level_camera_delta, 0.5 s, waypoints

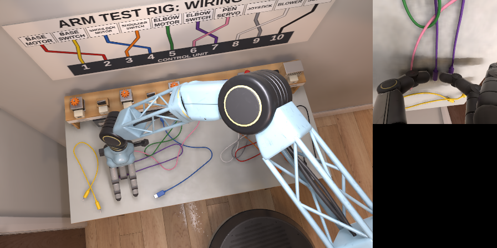R -241 1141 195, -13 97 -22, 27 -17 -95, 19, tips 0 -23 158, 30 124 158, 0 20 160, -30 125 157. Base. Camera 1157, 0 96 30, 100 0 0

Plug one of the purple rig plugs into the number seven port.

R501508511500501501489t500505498i500498502m500491496r500495504 B500500500
